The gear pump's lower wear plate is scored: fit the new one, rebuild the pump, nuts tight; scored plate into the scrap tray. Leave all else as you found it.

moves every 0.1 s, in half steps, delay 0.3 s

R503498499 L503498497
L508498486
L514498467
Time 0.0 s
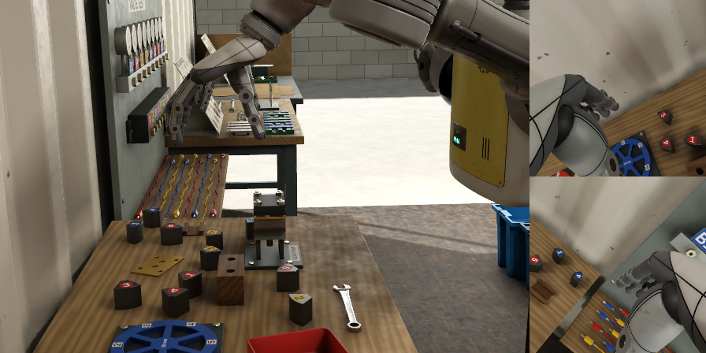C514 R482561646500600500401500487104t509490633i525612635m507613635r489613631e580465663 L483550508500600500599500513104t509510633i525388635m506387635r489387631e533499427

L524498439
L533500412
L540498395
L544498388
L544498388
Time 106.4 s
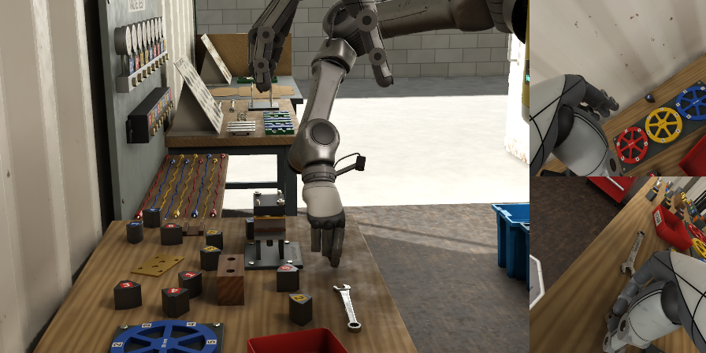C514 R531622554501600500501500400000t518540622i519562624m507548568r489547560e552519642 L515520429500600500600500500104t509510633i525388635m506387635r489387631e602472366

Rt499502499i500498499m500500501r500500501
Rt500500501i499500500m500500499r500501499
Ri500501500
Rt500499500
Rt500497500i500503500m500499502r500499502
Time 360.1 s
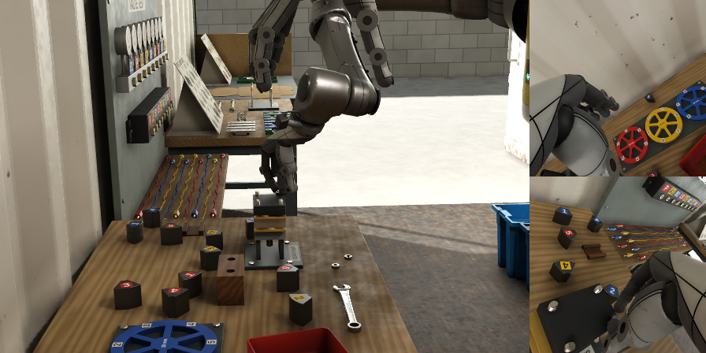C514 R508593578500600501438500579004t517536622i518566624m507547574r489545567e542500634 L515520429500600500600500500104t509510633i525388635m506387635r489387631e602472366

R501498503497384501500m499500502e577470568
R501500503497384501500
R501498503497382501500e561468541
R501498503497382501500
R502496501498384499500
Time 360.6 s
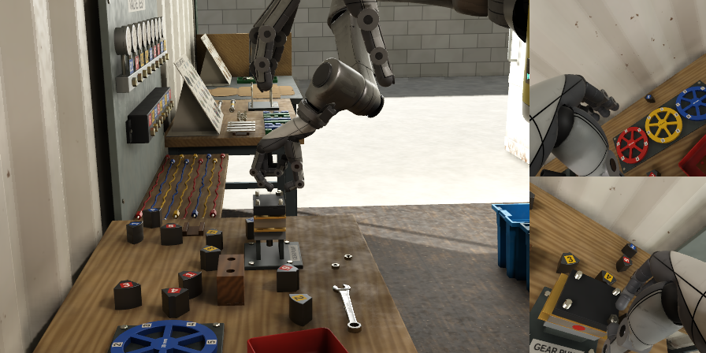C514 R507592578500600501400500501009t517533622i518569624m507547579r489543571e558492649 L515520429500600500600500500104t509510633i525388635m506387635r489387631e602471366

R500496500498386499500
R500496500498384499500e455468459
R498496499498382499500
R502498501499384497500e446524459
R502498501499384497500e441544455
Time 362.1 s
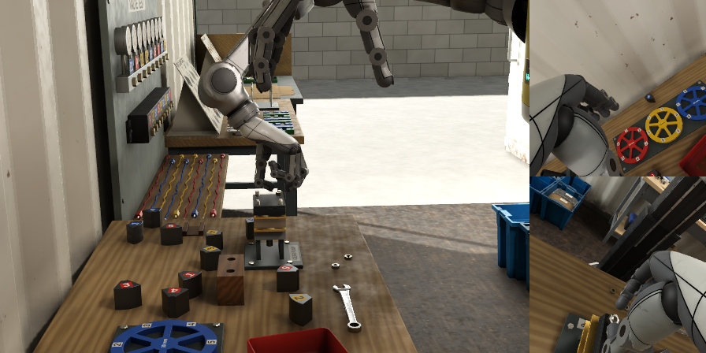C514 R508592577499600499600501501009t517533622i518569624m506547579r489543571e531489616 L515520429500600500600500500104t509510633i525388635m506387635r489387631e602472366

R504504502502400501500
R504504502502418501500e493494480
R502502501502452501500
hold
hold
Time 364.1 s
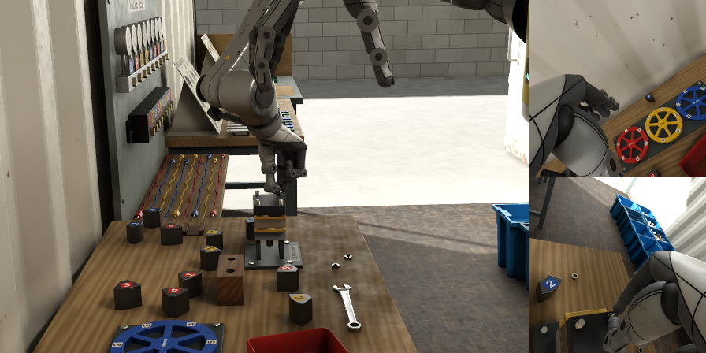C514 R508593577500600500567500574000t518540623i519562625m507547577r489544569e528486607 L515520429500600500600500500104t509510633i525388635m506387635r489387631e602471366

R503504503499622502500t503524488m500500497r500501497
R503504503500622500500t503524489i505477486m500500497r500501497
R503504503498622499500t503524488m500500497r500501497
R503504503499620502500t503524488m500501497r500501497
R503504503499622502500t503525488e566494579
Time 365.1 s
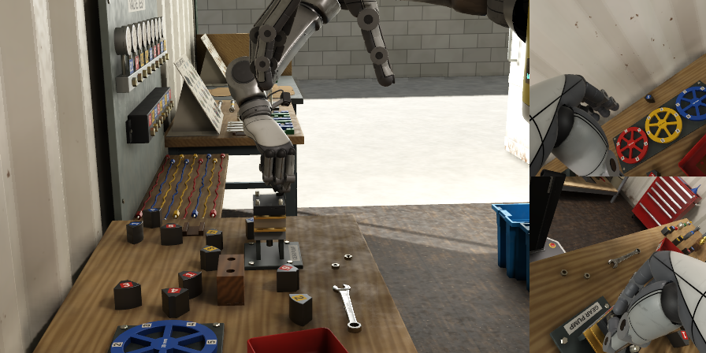C514 R507593577500600501520501402000t518540623i519562624m507548568r489546561e554492646 L515520429500600500600500500104t509510633i525388635m506387635r489387631e602471366

R504506500499596502500t503525488
R504506500497572501500t503525488
R503506499498560499500t503525488e488494488
R503506499500558500500t503525488e488508493
R504506500502558501500t503525488i505479487e490522498
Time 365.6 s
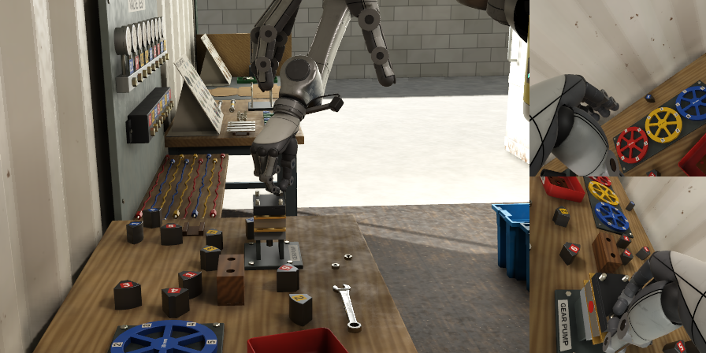C514 R507593578500600500435500424000t518539623i519561624m507548568r489546560e559483648 L516520429500600500600500500104t509510633i525388635m506387635r489387631e602472366

R504506500500558500500t503525488e494536504
R504506500500558500500t503525488e492546503
R504506500500556500500t503525488e489552500
R504506500500558500500t503525488e480546491
R505506498500558500500t503526488
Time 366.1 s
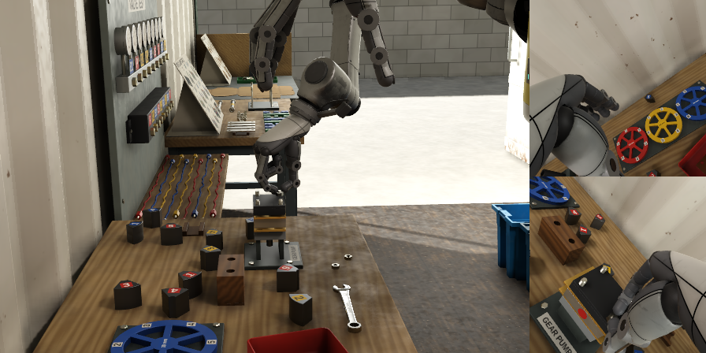C514 R507593578500600499404500473000t518539623i519561624m507548568r489546560e558487648 L515520429500600500600500500104t509510633i525388635m506387635r489387631e602472366

R504506495501558498500t503526488
R504506495501558498500t503526487
R502504494502558501500t503526487
R501504494502554501500t503525488i505479487
R501504492502534501500t503525488
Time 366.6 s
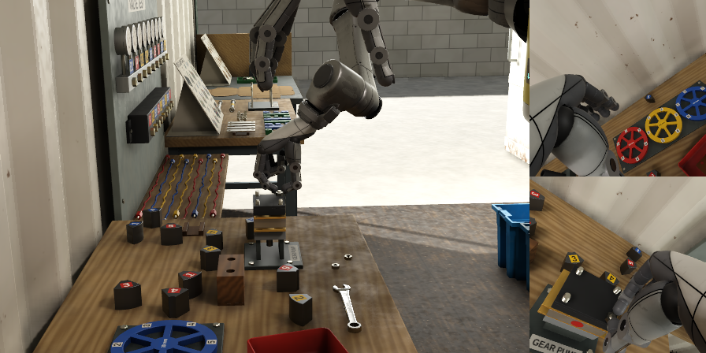C514 R508593579500600499403501525000t518539623i519561624m507548568r489546560e552495644 L515520429500600500600500500104t509510633i525388635m506387635r489387631e601472366

Rt503525488
Rt503525488
Rt503525488
R500498500t503525488
Rt503525488
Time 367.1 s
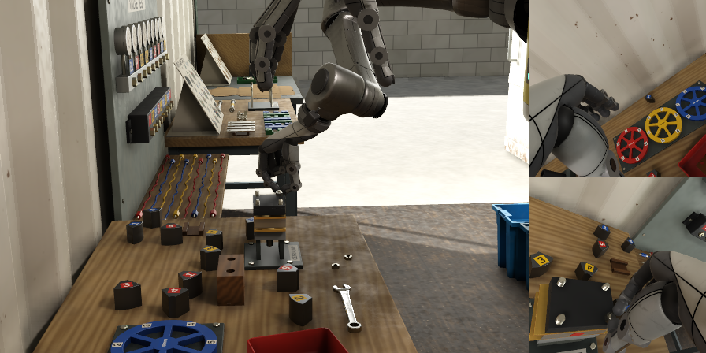C514 R508593579500600500415500553000t518539623i519560624m507548568r489546560e547497640 L515520429500600500600500500104t509510633i525388635m506387635r489387631e601472366

R501500498t503525488
Rt503525488
R502498501t503525488
Rt503525488
Rt503525488
Rt503525488
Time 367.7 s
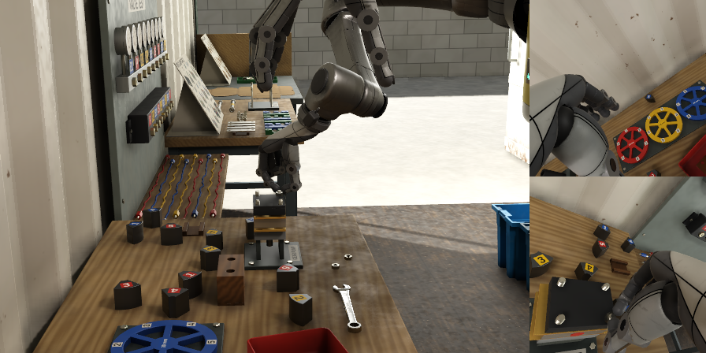C514 R508593579500600500415500553000t518539623i519560624m507548568r489546560e547497640 L515520429500600500600500501104t509510633i525388635m506387635r489387631e602472366

Rt503524489
R501502498t501512496i502490495
R500504496500498500500t500499500i500499500
R500504496500494500500i500501500
R500504496500492500500t500499500
R502502496500490500500t500498500i500502500
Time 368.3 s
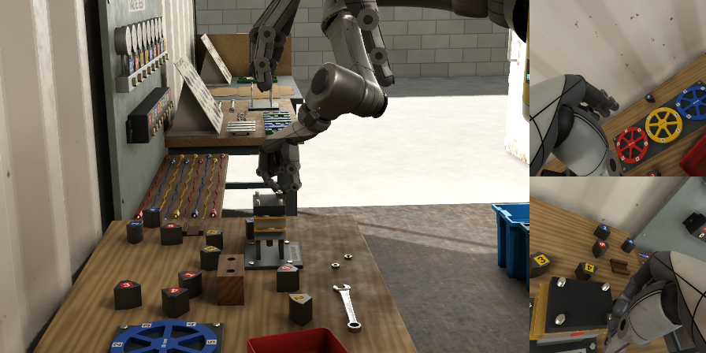C514 R508593579500600500415500552000t518539624i519560624m507548568r489546560e547497640 L515520429500600500600500500104t509510633i525388635m506387635r489387631e602472366

R501498498500488500500t500498500i500502500
R502496501500490500500t499494500i499506500m500500501r500499501
R504496502498494499500t499494499i499507500m500499506r500498505
Rt499496499r500499507
R502498501500500500500t500499499i500502500m500500506r500500507
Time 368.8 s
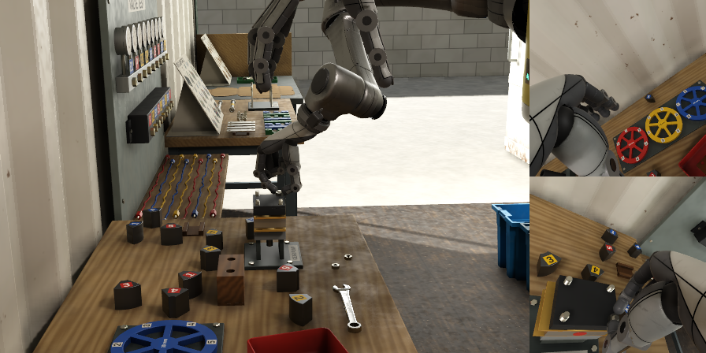C514 R507593578500600500411500545004t517536623i519564624m507549568r489546560e548497641 L515520429500600500600500500104t509510633i525388635m506387635r489387631e602472366

Rm500500506r500499506
Rm500500506
R505490498500496500500i500501500m500500502r500499503
R509476493500488500500m500500502
R524474475500462500500e514480513
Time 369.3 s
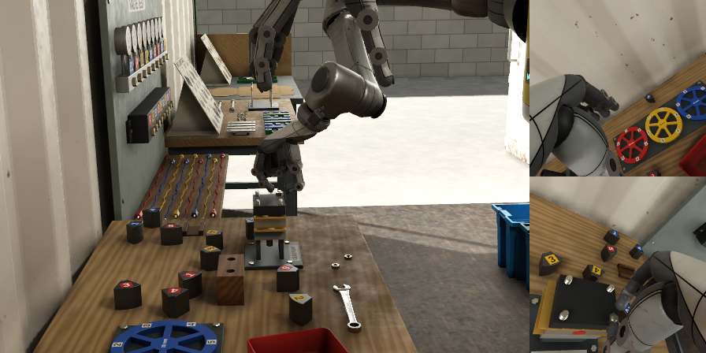C514 R508593578500600500410500544010t517532622i518569624m507547577r489544569e549497641 L515520429500600500600500500104t509510633i525388635m506387635r489387631e602472366

R545486452500430500500e519486517
R561496435500406500500e523492523
R566500428498396499500e524496521
R561508433498392499500e518494514
R554520440498392499500e508494508
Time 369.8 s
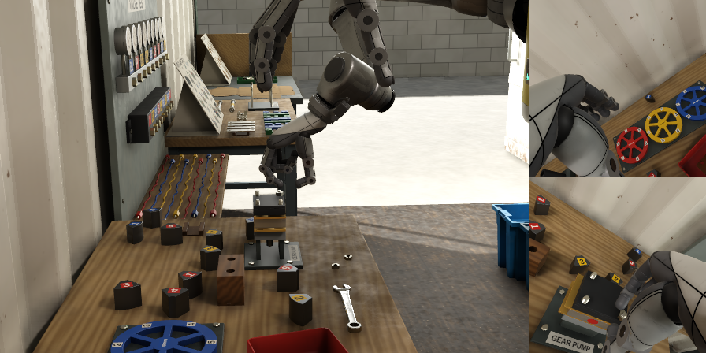C514 R515589569500600501400500500010t517532622i518570624m507547580r489544571e553494644 L515520429500600500600500500104t509510633i525388635m506387635r489387631e602472366

R540542458496390498500e497500497
R522568479496392498500e484516487
R509584495496394498500
R504590502499398497500
R503578503499416497500
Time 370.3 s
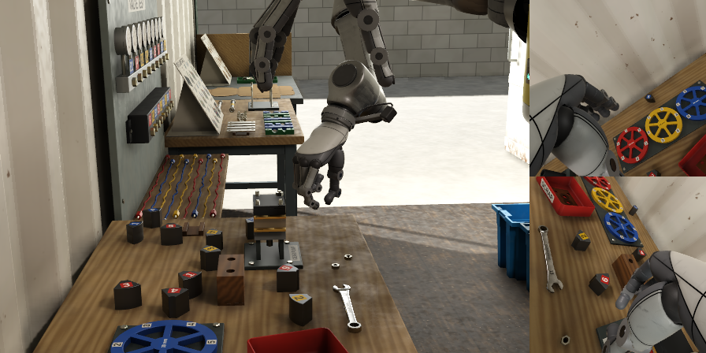C514 R526595556499600501436500423010t517532622i518570624m507547580r489544571e554493645 L515520429500600500600500500104t509510633i525388635m506387635r489387631e602472366

R502556501498438499500
R502530501498464499500
R504512502500484500500
hold
hold
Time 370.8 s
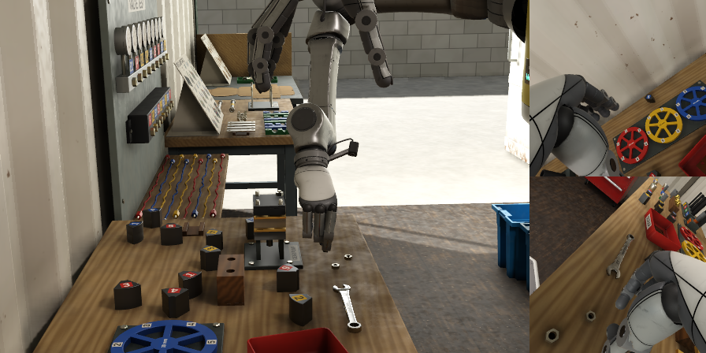C514 R527614555500600500505500400010t517532622i518570624m507547580r489544571e545502637 L515520429500600500600500500104t509510633i525388635m506387635r489387631e602472366

hold
hold
R500498500
R501498498
R501498498
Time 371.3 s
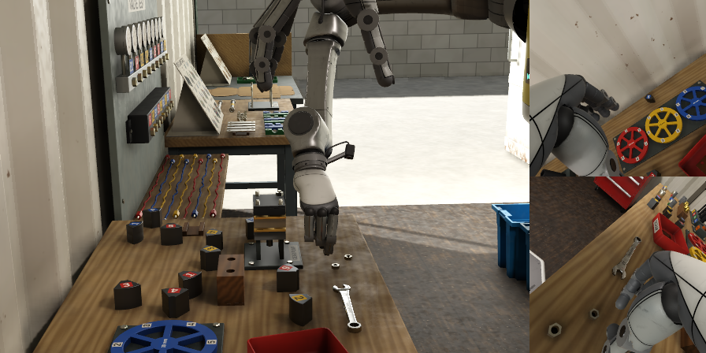C514 R527615555500600500509500400010t517532622i518570624m507547580r489544571e544503636 L515520429500600500600500500104t509510633i525388635m506387635r489387631e602472366

hold
hold
R506502501
R524510499500502500500
R540520498
R535530500
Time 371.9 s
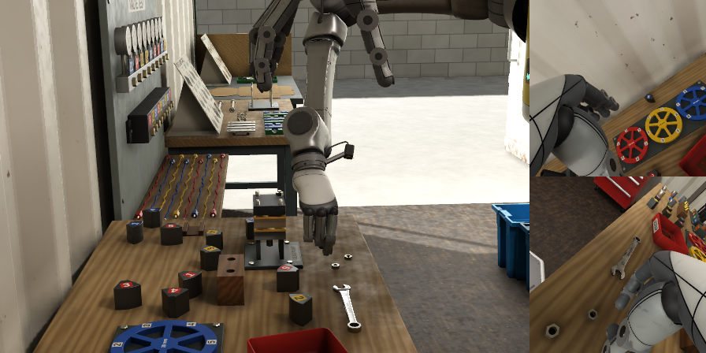C514 R527615555500600500509500400010t517532622i518570624m507547580r489544571e543503635 L515520429500600500600500500104t509510633i525388635m506387635r489387631e602472366

R520534500
R508522501
R502508501
hold
hold
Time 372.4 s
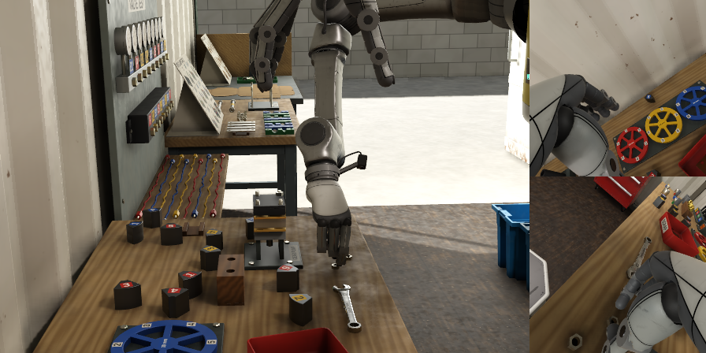C514 R533622554500600500508500400010t517532622i518570624m507547580r489544571e545509636 L515520429500600500600500500104t509510633i525388635m506387635r489387631e602472366

hold
hold
Rt500503500i500496500
Rt501505500i500495500
Ri501495500
Rt501505500i501494500
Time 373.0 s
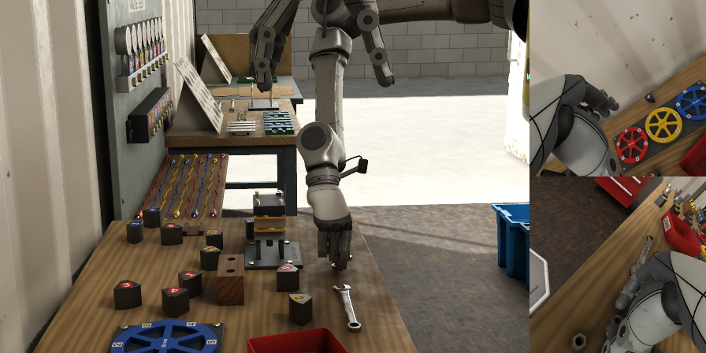C514 R533622554500600500508500400010t517532622i518570624m507547580r489544571e545510636 L515520429500600500600500500104t509510633i525388635m506387635r489387631e602472366

Rt501505500i501494500
Rt501505500i500494500
Rt501505500i500497500
Rt500503499i500496498
Rt500506497i501493496m500500497r500500497
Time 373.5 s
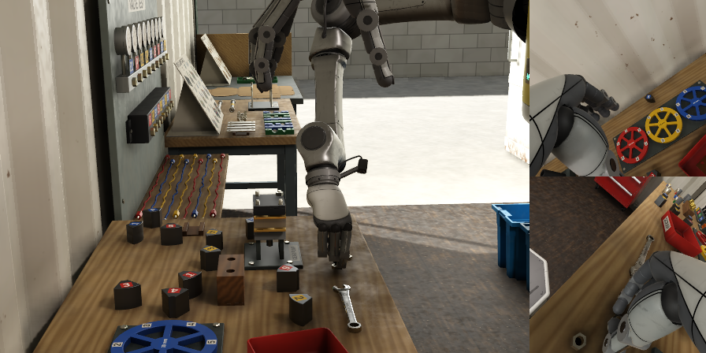C514 R533622554500600500508500400000t518539623i519562624m507547580r489544571e545510636 L515520429500600500600500500104t509510633i525388635m506387635r489387631e602472366

Rt501509495i502490494
Rt501510496i502491495m500500496r500500497
Rt501510496i501492496m500500497r500500497
Rt501507498i501495498m500500497r500500497
R502496501t501506498m500500497r500500497
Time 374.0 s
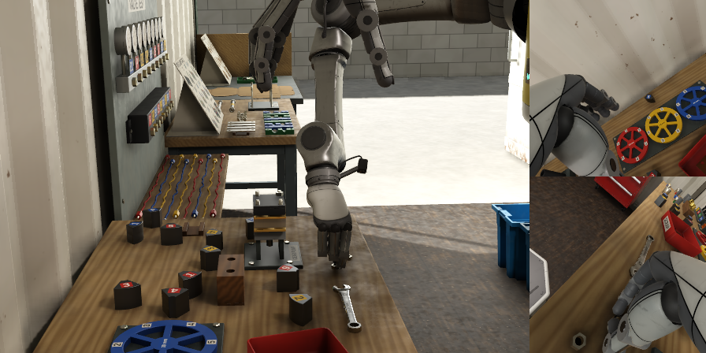C514 R533622554500600500508500400000t518539623i519561624m507547577r489544568e545510636 L515520429500600500600500500104t509510633i525388635m506387635r489387631e602472366

R502492501m500500497r500501497
R502486501i500495498m500500497
R502482501
R501476503
R502478501
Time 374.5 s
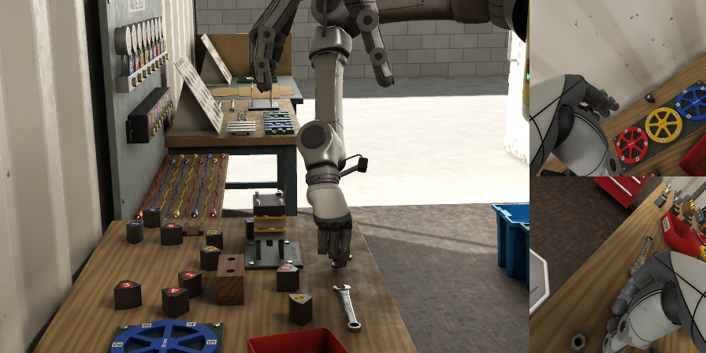C514 R533621554500600500508500400000t518539623i520561624m507547572r489544564e545509636 L515520429500600500600500500104t509510633i525388635m506387635r489387631e602472366

hold
hold
hold
R500486500500480500500
R501472498500454500500
